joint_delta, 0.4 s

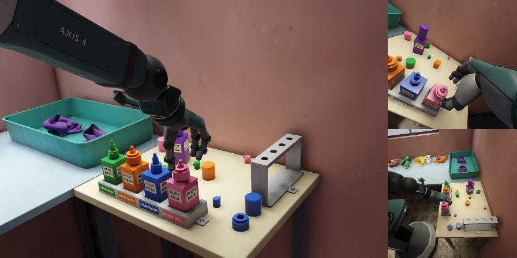R joints -6 -4 124 22 15, 513 69 944, 2 15 -99, 99 -10 0, 55, tips 15 12 125, 24 81 126, 6 81 125. Torso joints 469. Base. Camera 7 -395 1269, 71 61 -35, 63 -78 -7

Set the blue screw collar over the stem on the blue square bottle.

R584531532422628501t500500500i500500500m500500500 B500500500
